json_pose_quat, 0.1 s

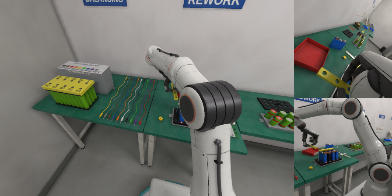R 642 128 138, 1 -4 -100, 15 -99 4, 8, tips 24 44 154, 25 84 157, 9 64 89, -14 61 79, -31 59 72. Base. Camera 23 176 626, 72 16 -67, 22 -98 0
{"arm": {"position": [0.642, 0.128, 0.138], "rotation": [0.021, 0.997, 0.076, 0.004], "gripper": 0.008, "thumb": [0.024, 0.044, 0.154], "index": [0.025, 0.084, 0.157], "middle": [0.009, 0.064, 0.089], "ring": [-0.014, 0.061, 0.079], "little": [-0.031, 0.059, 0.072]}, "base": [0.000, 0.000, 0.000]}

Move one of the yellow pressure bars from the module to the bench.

{"arm": {"position": [0.654, 0.142, 0.089], "rotation": [0.022, 1.000, -0.002, -0.002], "gripper": 0.000, "thumb": [0.025, 0.052, 0.152], "index": [0.026, 0.076, 0.153]}}
